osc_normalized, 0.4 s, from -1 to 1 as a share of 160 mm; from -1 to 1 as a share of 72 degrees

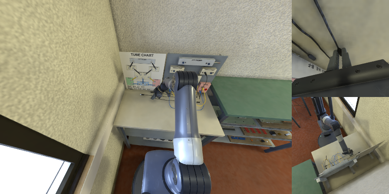R 629 162 788, -1 50 -87, -100 -1 0, 11. Camera 20 162 1486, 66 7 -75, 11 -99 0

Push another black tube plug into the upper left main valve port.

[-0.171, 0.294, 0.338, -0.001, 0.000, -0.107, 1.00]
